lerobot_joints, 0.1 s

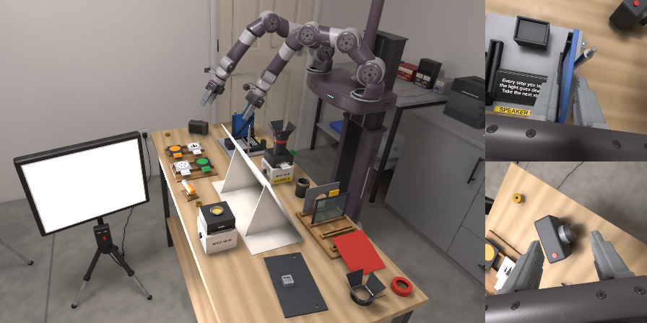R joints 6 62 -6 85 -37 14 -103, 642 -287 162, 43 -19 -88, -71 -68 -20, 62. L joints -45 47 27 75 109 -23 111, 493 -130 132, 52 0 -85, 1 -100 1, 24. Torso joints 815. Base. Camera 1076 1275 810, -33 -79 -53, -93 36 4
{"right_j1.pos": 6.5, "right_j2.pos": 62.0, "right_j3.pos": -5.6, "right_j4.pos": 85.5, "right_j5.pos": -37.0, "right_j6.pos": 13.5, "right_j7.pos": -103.5, "right_grip.pos": 66, "left_j1.pos": -45.3, "left_j2.pos": 46.8, "left_j3.pos": 27.3, "left_j4.pos": 74.7, "left_j5.pos": 109.2, "left_j6.pos": -23.1, "left_j7.pos": 111.0, "left_grip.pos": 25, "t1.pos": 815.5, "forward.pos": 0.0, "left.pos": 0.0, "turn_left.pos": 0.0}

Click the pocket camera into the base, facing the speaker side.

{"right_j1.pos": 4.0, "right_j2.pos": 63.5, "right_j3.pos": -6.5, "right_j4.pos": 83.1, "right_j5.pos": -35.7, "right_j6.pos": 17.2, "right_j7.pos": -106.9, "right_grip.pos": 66, "left_j1.pos": -46.2, "left_j2.pos": 41.3, "left_j3.pos": 28.5, "left_j4.pos": 79.2, "left_j5.pos": 109.1, "left_j6.pos": -23.8, "left_j7.pos": 111.5, "left_grip.pos": 25, "t1.pos": 815.4, "forward.pos": 0.0, "left.pos": 0.1, "turn_left.pos": 0.0}
